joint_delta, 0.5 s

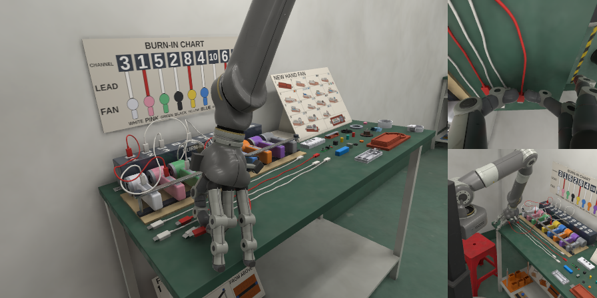R joints 31 66 32 111 104 -11 97, 574 56 22, 19 28 -94, -83 55 0, 9, tips 0 -19 158, 30 106 171, 0 13 160, -30 104 171. Torso joints 904. Base. Camera 325 423 341, 45 -83 -33, -89 -45 -7

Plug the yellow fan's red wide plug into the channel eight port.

R511494513507515488489491t500502499i500503498m500497499r500506497 B500500500
